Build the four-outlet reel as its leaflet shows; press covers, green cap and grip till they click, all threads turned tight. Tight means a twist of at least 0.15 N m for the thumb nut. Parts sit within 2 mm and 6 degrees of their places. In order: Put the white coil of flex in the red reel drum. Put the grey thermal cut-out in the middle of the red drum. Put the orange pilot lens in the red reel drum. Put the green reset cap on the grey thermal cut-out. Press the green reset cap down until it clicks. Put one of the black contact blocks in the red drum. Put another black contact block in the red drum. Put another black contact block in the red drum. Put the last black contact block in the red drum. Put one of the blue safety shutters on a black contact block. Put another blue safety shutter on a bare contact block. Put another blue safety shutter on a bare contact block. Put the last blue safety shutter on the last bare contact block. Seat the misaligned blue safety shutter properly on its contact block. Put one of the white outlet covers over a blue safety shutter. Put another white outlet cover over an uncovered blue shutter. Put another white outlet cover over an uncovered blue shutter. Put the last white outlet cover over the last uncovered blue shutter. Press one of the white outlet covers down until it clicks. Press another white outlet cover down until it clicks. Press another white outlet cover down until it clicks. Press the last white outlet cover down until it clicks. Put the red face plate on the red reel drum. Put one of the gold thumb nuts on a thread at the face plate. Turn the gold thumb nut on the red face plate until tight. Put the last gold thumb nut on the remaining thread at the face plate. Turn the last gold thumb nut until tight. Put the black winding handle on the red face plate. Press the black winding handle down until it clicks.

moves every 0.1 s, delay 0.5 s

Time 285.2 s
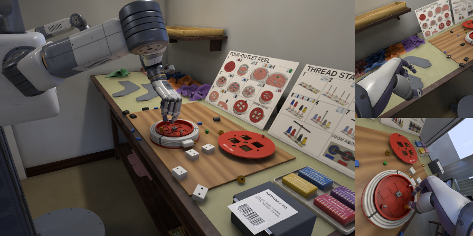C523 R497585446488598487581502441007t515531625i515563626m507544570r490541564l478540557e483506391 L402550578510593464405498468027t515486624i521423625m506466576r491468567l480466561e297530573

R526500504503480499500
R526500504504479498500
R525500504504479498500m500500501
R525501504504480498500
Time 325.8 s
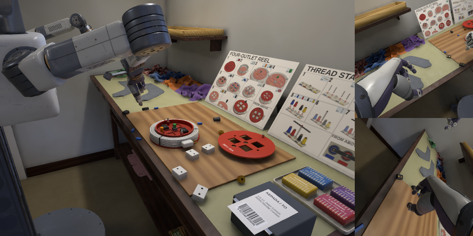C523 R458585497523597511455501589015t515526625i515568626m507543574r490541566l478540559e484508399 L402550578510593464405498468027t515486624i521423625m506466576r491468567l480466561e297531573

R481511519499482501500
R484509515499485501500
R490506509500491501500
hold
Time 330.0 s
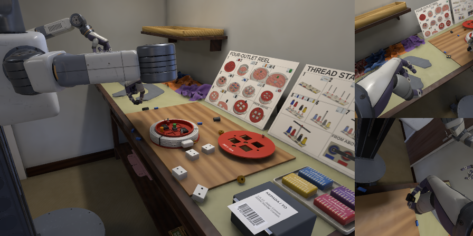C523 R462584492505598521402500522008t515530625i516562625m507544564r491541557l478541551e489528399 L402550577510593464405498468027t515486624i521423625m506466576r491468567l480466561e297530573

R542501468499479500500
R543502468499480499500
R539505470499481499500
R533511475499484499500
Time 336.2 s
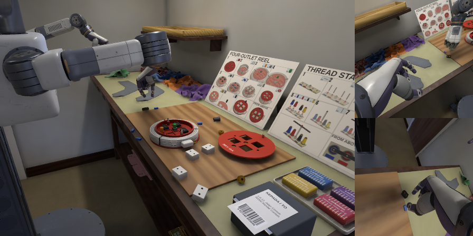C523 R465587523518598499410517540015t515525625i515568626m506543574r490541566l478539560e482523439 L402550578510593464405498468027t515486624i521423625m506466576r491468567l480466561e297530573

R500500500
hold
hold
hold
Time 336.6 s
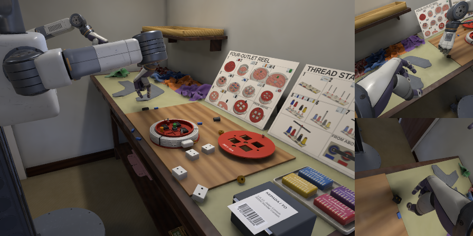C523 R462589529519598496414519547015t515525625i515568626m506543574r490541566l479539560e480523443 L402550578510593464405498468027t515486624i521423625m506466576r491468567l480466561e297530573

R502501499500508500500t500495500i500505500
R503501498501515500500
R504501498501520499500i500504500
R503501498501520499500
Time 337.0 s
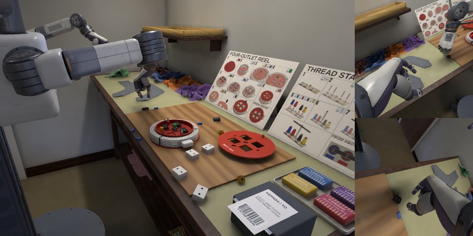C523 R462589529519598496414519547015t515525625i515568626m506543574r490541566l478539560e480523443 L402550578510593464405498468027t515486624i521423625m506466576r491468567l480466561e297530573

R503501498501520499500e501485491
R503502497501520499500
R503501498501520499500
R503502498501520500500
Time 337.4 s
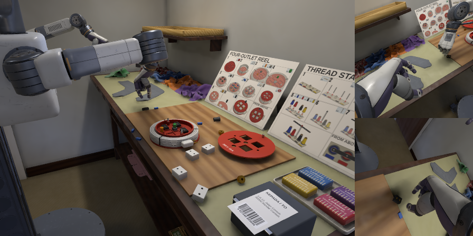C523 R463590528519598494420519558021t515521625i515572626m506543574r490541566l478539560e481522440 L402550578510593464405498468027t515486624i521423625m506466576r491468567l480466561e297530573

R503501498501520500500e496481496
R504501497501520499500
R504501498501521499500
R503501498501521499500e494483500
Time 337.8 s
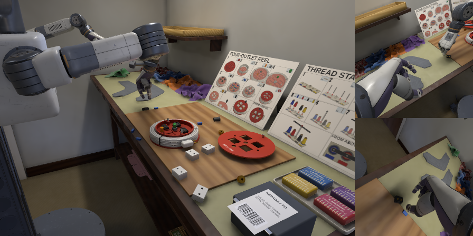C523 R464590527518598490439519577023t515521625i515573626m506543574r490541566l478539560e481516437 L402550578510593464405498468027t515486624i521423625m506466576r491468567l480466561e297530573

R503501498501520499500e495488500
R503501497501520499500e497492499
R503502497501520499500e498495499
R503501498501521499500e499497500
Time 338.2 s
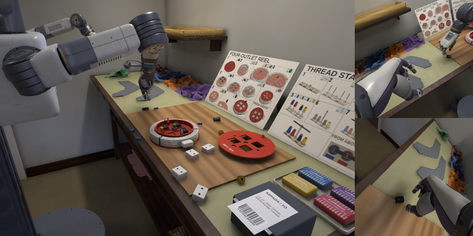C523 R465591526515598487462518591023t515521625i515573626m506543574r490541566l479539560e479509436 L402550578510593464405498468027t515486624i521423625m506466576r491468567l480466561e297530573

R503501498501521499500e501502500
R503501498501521500500e502504500
R504502498501520500500e502505500
R504502498501520499500e500502502
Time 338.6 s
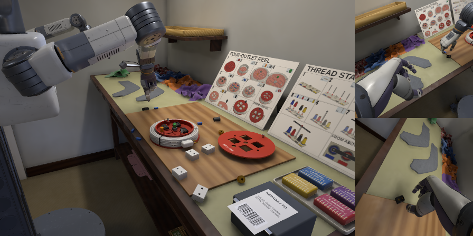C523 R466591525512598484489517598023t515521625i515573626m506543574r490541566l478539560e478505436 L402550578510593464405498468027t515486624i521423625m506466576r491468567l480466561e297530573

R503502497501520499500e501506503
R503501497501521499500e502507502
R503501497501521499500
R503501498501519499500e500506505
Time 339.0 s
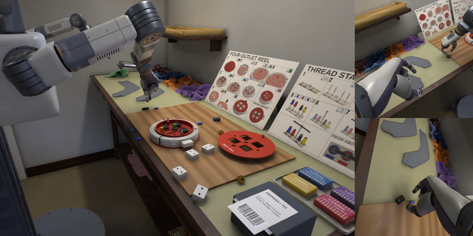C523 R468592524509598483516516597023t515521625i515573626m506543574r490541566l478539560e479506436 L402550578510593464405498468027t515486624i521423625m506466576r491468567l480466561e297530573

R502501499500512500500
R501501500500505500500
hold
hold
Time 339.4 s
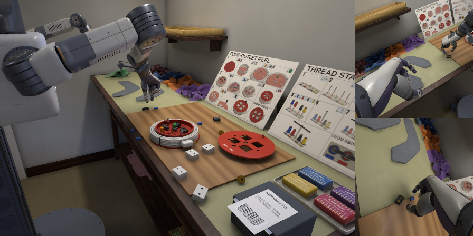C523 R469592523505598482542514590023t515521625i515573626m506543574r490541566l478539560e479508437 L402550578510593464405498468027t515486624i521423625m506466576r491468567l480466561e297530573

hold
R493505500498500501500
R486510500497500502500
R483515501497500503500
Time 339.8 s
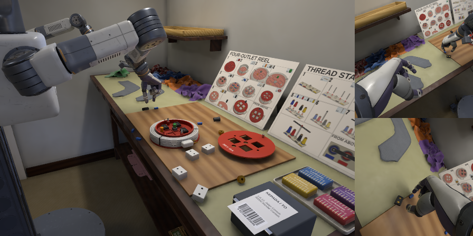C523 R470593523503598482555513583023t515521625i515573626m506543574r490541566l478539560e479509438 L402550578510593464405498468027t515486624i521423625m506466576r491468567l480466561e297530573

R486516501498500502500
R492517499
R497516498e504514501
R500511498e504513499
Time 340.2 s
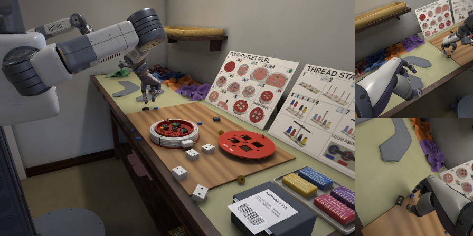C523 R467594523502598480555516582023t515521625i515573626m506543574r490541566l478539560e479510439 L402550577510593464405498468027t515486624i521423625m506466576r491468567l480466561e297530573

hold
hold
hold
hold
